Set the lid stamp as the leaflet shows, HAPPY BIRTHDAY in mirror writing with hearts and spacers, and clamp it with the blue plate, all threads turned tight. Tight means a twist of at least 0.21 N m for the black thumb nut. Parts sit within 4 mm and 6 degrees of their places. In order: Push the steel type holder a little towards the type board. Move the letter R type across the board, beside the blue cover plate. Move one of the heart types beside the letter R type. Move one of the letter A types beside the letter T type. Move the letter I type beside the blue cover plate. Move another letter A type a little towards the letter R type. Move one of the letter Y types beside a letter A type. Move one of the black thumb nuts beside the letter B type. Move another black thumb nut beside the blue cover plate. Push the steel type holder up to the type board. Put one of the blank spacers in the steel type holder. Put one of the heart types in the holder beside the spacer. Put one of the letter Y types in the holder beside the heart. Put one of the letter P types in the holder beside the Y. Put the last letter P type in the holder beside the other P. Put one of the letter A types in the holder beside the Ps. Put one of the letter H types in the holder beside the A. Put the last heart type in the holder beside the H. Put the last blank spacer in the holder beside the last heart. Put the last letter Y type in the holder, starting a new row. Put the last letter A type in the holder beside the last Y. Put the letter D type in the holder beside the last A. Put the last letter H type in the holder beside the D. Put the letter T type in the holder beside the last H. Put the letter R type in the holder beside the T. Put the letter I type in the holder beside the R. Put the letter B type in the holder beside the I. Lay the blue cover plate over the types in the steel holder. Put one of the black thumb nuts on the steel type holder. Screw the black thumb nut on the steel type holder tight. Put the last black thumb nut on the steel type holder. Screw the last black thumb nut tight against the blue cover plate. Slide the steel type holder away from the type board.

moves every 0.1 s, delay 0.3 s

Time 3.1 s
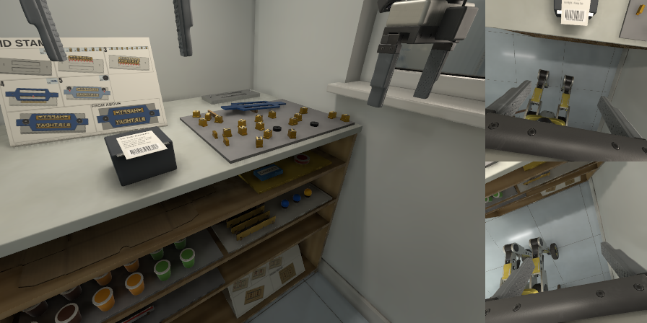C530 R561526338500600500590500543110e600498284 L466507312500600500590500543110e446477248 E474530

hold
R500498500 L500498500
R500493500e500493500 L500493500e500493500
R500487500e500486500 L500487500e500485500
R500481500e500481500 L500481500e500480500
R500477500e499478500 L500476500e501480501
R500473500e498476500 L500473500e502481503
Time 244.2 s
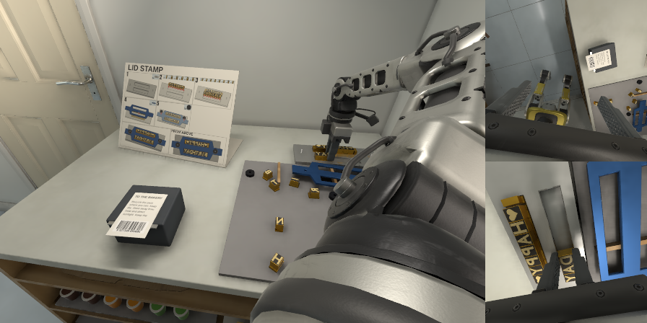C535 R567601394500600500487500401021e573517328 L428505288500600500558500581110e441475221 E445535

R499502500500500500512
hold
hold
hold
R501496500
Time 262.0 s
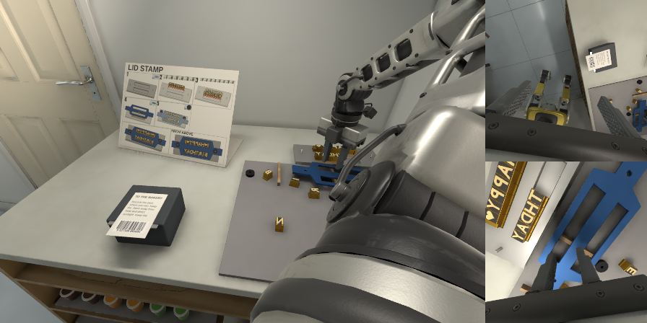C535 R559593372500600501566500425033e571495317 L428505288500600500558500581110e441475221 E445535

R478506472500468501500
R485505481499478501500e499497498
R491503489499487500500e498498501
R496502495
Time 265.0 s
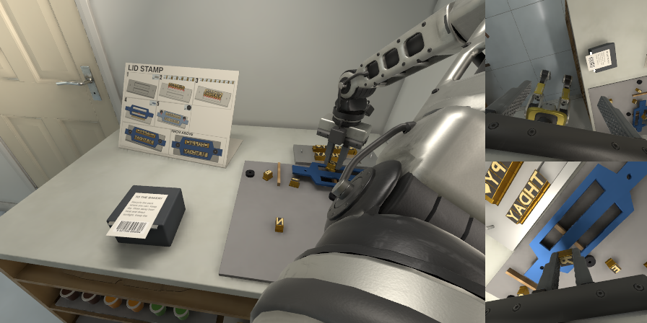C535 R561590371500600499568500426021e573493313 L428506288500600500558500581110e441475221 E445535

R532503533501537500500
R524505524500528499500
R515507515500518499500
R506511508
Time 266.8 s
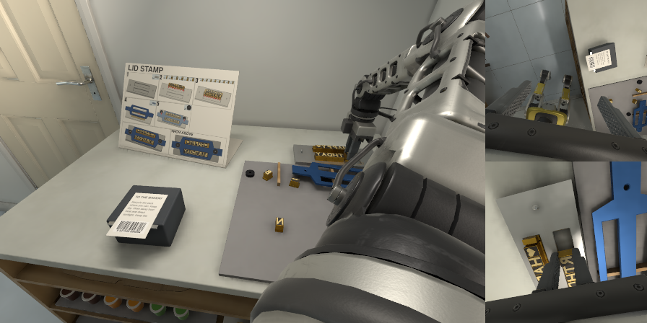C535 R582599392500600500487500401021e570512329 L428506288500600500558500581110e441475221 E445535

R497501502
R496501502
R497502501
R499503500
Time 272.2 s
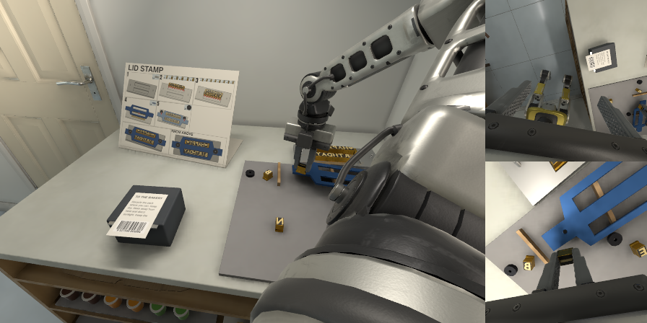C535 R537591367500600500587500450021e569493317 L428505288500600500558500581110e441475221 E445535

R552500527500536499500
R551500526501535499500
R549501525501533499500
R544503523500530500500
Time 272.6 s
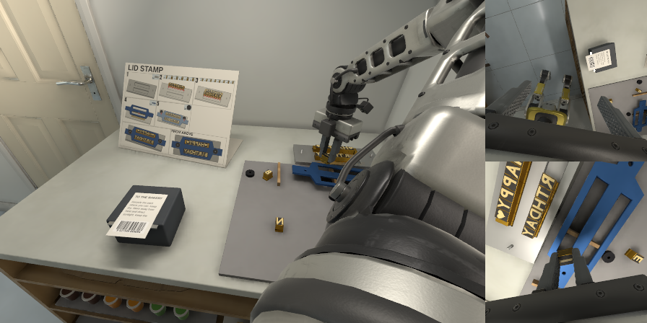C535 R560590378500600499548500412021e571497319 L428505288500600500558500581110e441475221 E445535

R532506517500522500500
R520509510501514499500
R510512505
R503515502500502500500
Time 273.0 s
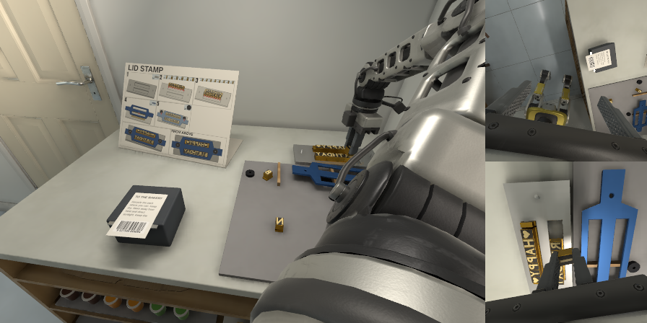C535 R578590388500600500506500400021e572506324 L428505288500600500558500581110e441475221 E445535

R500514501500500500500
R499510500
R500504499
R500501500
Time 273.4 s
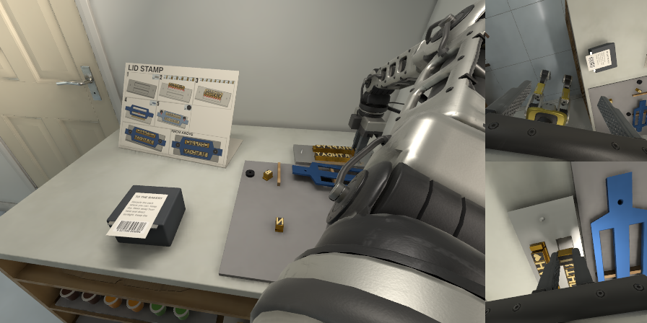C535 R586596392500600500487500401021e572512327 L428505288500600500558500581110e441475221 E445535

hold
R500500500
hold
hold
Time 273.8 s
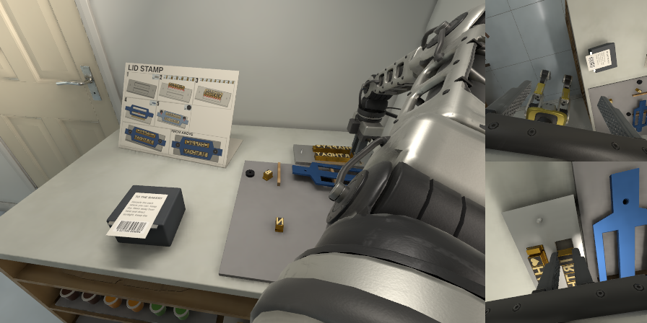C535 R586599392500600500488500401021e572513328 L428505288500600500558500581110e441475221 E445535

R500501500
R500503500
R499504500
R498503501
R497501503
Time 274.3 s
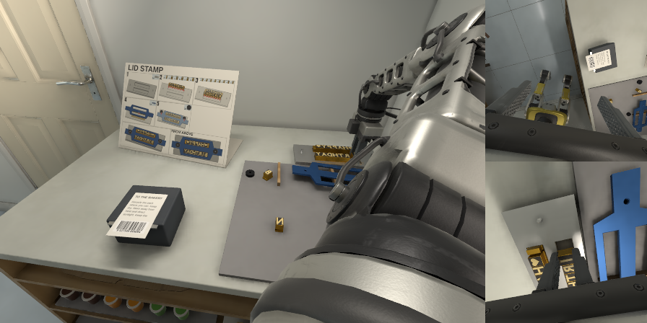C535 R586599392500600500488500401021e572513328 L428505288500600500558500581110e441475221 E445535

R497500502
R496501501
R497502501
R500503500
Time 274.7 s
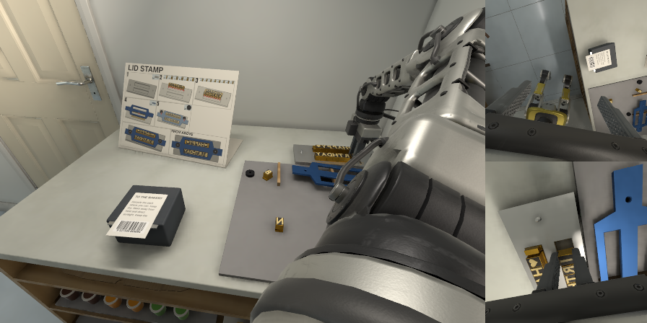C535 R585600392500600499488499401021e571514329 L428505288500600500558500581110e441475221 E445535

R500503500
hold
hold
R500502500500500500512
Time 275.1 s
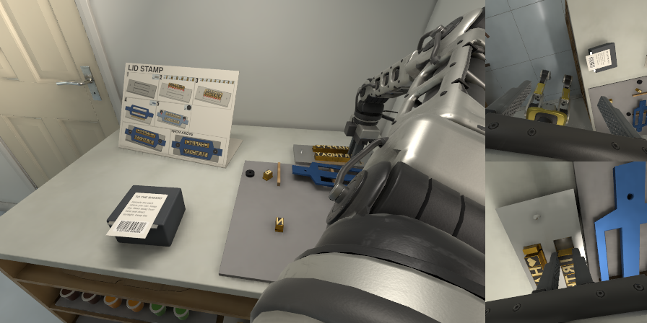C535 R585601392500600500488500401021e571514329 L428505288500600500558500581110e441475221 E445535

hold
hold
hold
R500496500
R500490500
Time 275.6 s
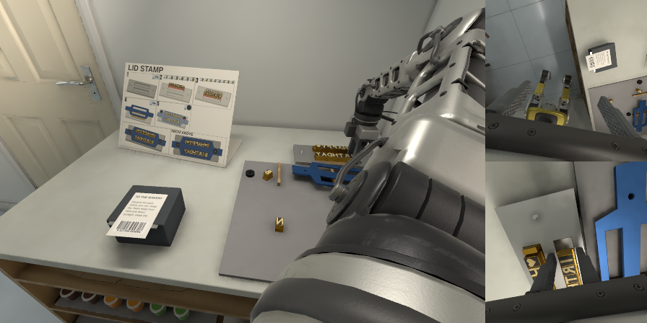C535 R585601392500600500488500401033e571514329 L428505288500600500558500581110e441475221 E445535

R497484499500501500500
R491482497500503500500
R478484494500506500495
R463488490500510500500
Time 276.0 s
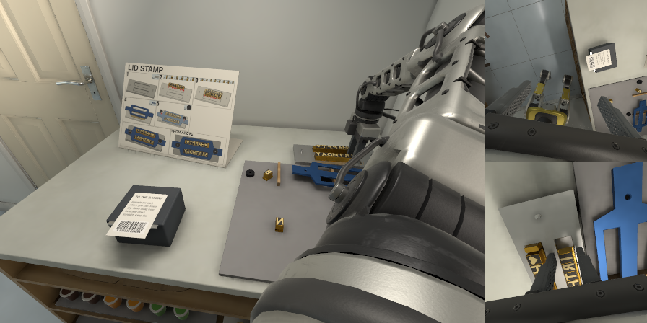C535 R585599392500600500487500401033e571513328 L428505288500600500558500581110e441475221 E445535

R451493486500514500500e484471496
R443497483500517500500e478471498
R439499482499518501500
R438500482499518501500
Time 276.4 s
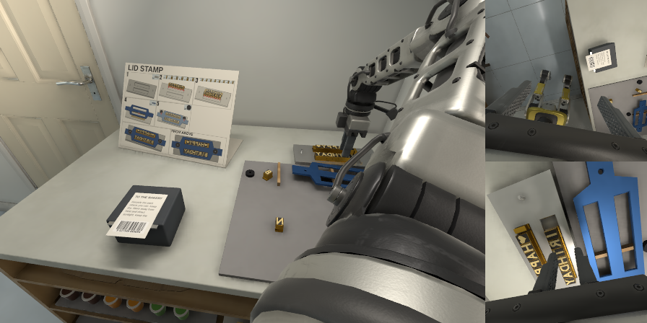C535 R573593389500600500476500403028e569505326 L428505288500600500558500581110e441475221 E445535

R438501483500518500500
R438503483500518500500
R440505483500517501500
R444508484500516501500
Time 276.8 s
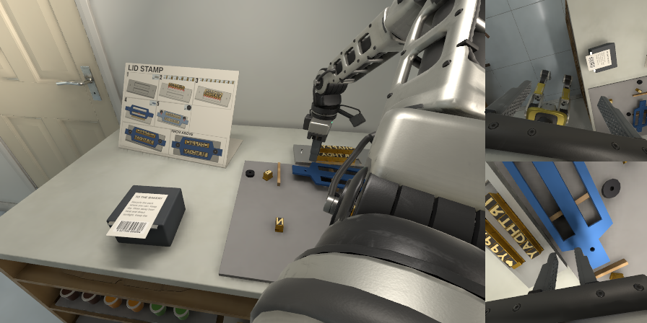C535 R546592381501600500452500412028e559494325 L428505288500600500558500581110e441475221 E445535

R455508487500513501500
R470506491500509501500e487501505
R483503495500505501500e499503503
hold
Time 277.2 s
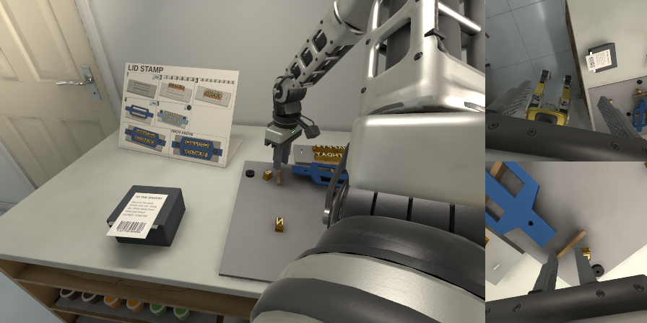C535 R521595374501600500432500427028e544488328 L428505288500600500558500581110e441475221 E445535

R499500500500501500500
hold
hold
R501504502
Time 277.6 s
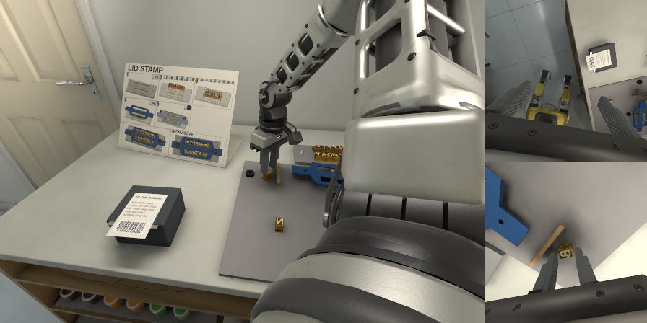C535 R515596372500600500428500431028e540489330 L428506288500600500558500581110e441475221 E445535

R501509502500499500500
R501512502
R501511501
R500508500
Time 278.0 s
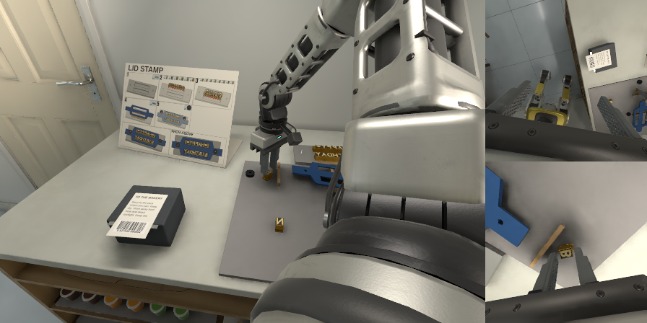C535 R515597373500600500427500432028e540489330 L428506288500600500558500581110e441475221 E445535

R500504500500500500484
R500501500
hold
hold
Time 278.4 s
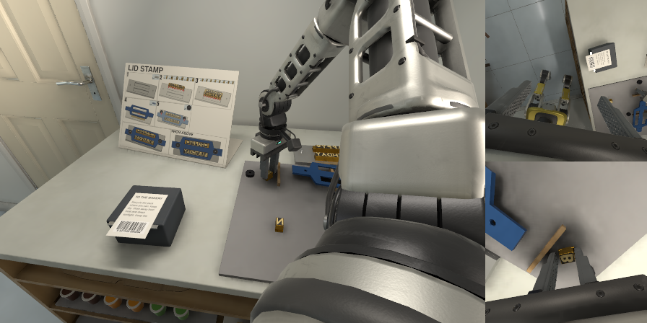C535 R515601373500600500428500431028e539492332 L428506288500600500558500581110e441475221 E445535

R500498500
R500491499
R500483499
R501477500
R504476501500499500500e514492489
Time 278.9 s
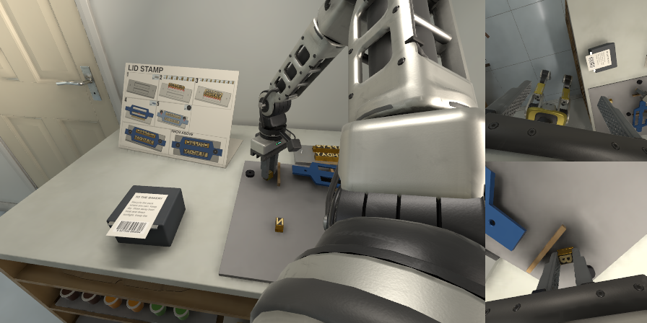C535 R515601373500600500428500431021e539492332 L428506288500600500558500581110e441475221 E445535

R515481504500496500500e524498491
R529488507500492500500
R543495511500489500500
R553498514500486500500
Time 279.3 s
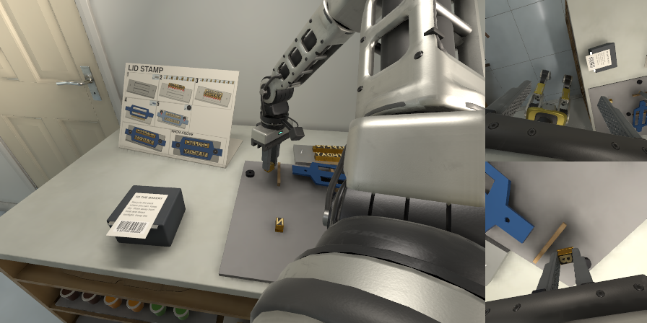C535 R516593373500600500428500431021e543488328 L428506288500600500558500581110e441475221 E445535

R559500515500484500500
R561500515500484500500
R561500515500484499500
R560500515500484499500
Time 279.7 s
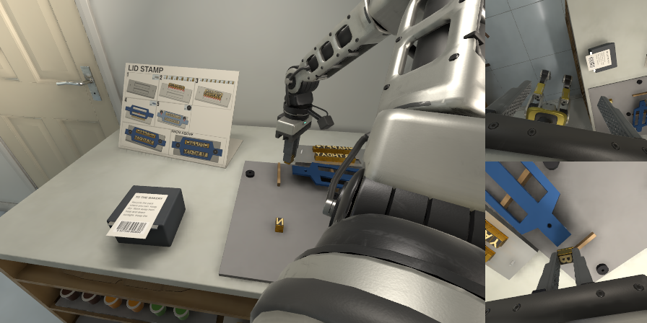C535 R533589377500600500440500420021e556491325 L428506288500600500558500581110e441475221 E445535

R560500515500484499500
R560500515501484500500
R557501515501485500500
R551504513500486499500
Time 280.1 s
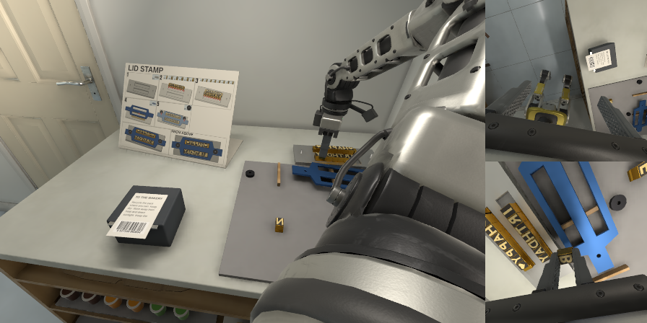C535 R560590384500600499460499408021e568498322 L428506288500600500558500581110e441475221 E445535

R538507509500490499500
R523510506500494499500
R510513503
R503516501
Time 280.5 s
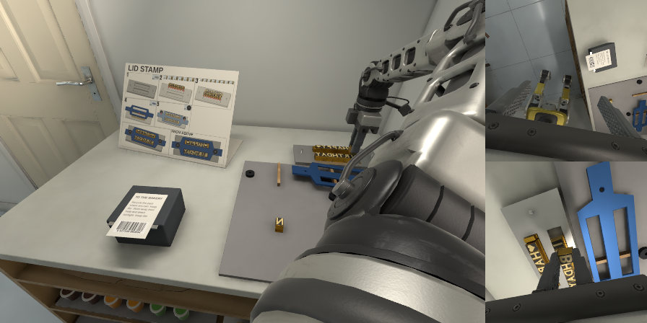C535 R581590389499600500479500402021e574509324 L428506288500600500558500581110e441475221 E445535

R500514501
R500510500
R500505500
R500501500
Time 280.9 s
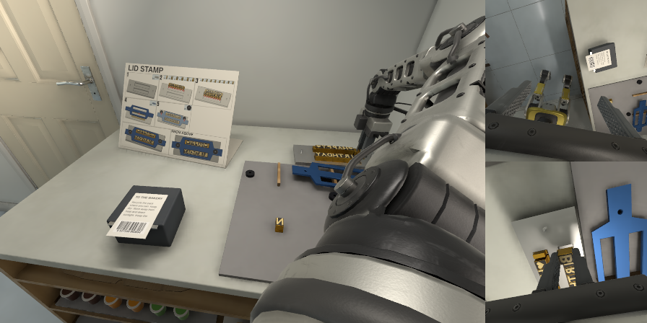C535 R590596391500600499487499401021e575515326 L428506288500600500558500581110e441475221 E445535

hold
hold
R497499500500499500500
R495499500
R497500500
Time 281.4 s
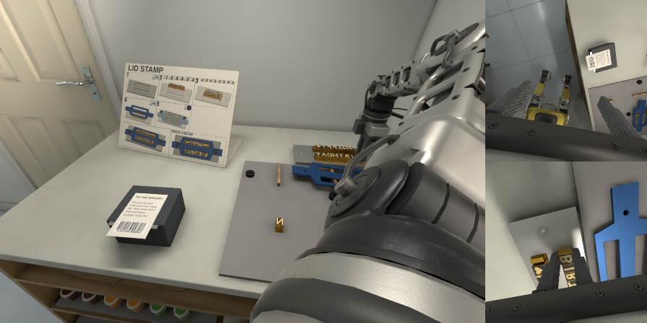C535 R590599391500600500487500401021e575516327 L428506288500600500558500581110e441475221 E445535

R500501500
R501503500
R500504500
R499503501
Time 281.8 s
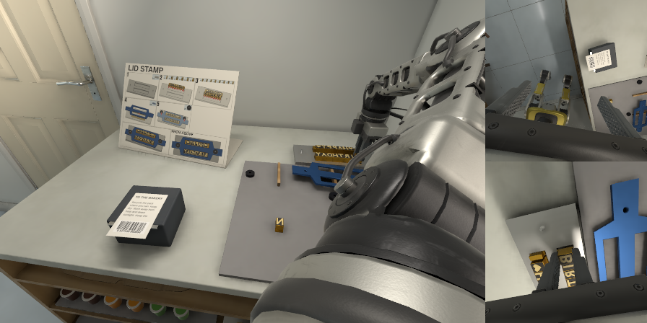C535 R589599391500600500488500401021e574516327 L428506288500600500558500581110e441475221 E445535

R499502503
R500502502
R501502501
R501503500
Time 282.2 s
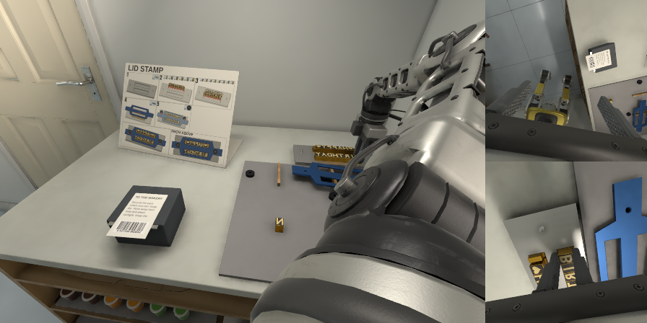C535 R589600391500600500488500401021e574517327 L428506288500600500558500581110e441475221 E445535

R500502500
R500502500
hold
hold
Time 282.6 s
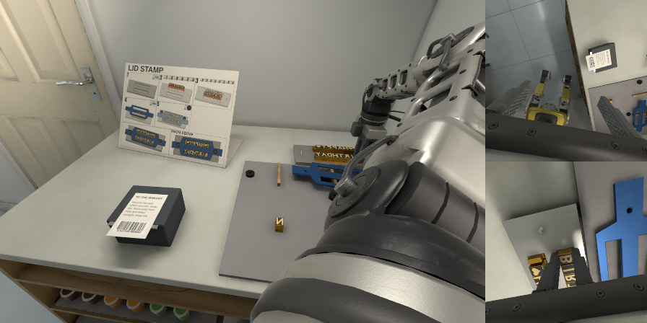C535 R589601391500600499487499401021e574517327 L428506288500600500558500581110e441475221 E445535

R500500500
hold
hold
hold
R500500500500500500512
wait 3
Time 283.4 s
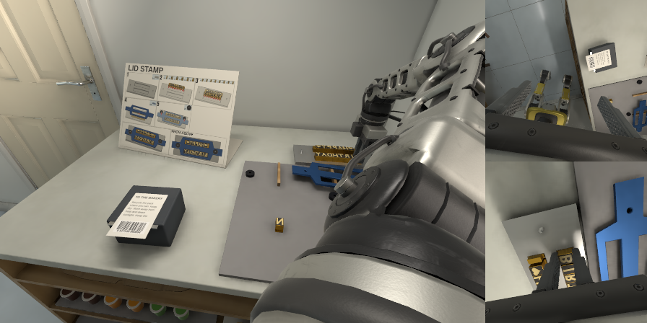C535 R589601391500600500488500401022e574517327 L428506288500600500558500581110e441475221 E445535

R500499500
R500494500
R499488498
R495485494
R488486487501501501540
R478491475501501503540
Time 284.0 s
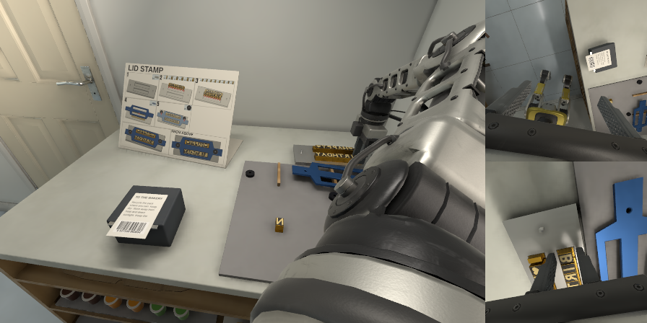C535 R589600391500600500488500401033e574516327 L428506288500600500558500581110e441475221 E445535

R470497465500502504540
R466503462500502504536
R469506465500502503500
R478506474500501502500
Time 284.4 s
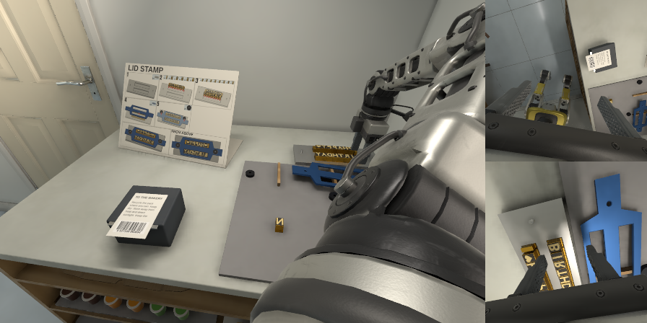C535 R584595385498600501487501401074e576507321 L428506288500600500558500581110e441475221 E445535

R487504485499501502500
R494503494
R498501499
hold
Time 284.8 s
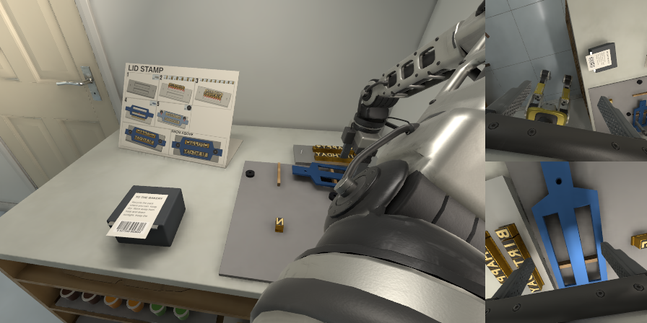C535 R571596371495600502484501401110e576497313 L428506288500600500558500581110e441475221 E445535

hold
R500501499500499501500
R499502498501498501500
R499504498
R500506498500499500500
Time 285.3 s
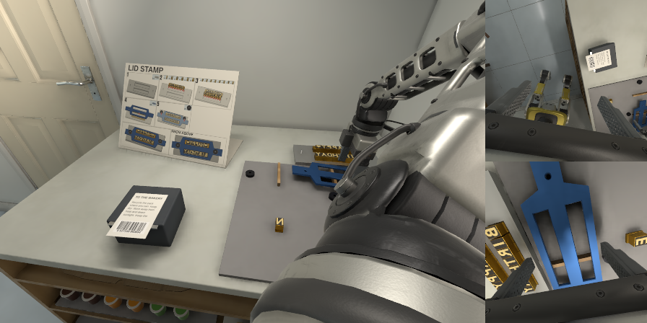C535 R570597370493600501483500401110e576497313 L428506288500600500558500581110e441475221 E445535

R500508499
R500508500
R500505500
R500502500
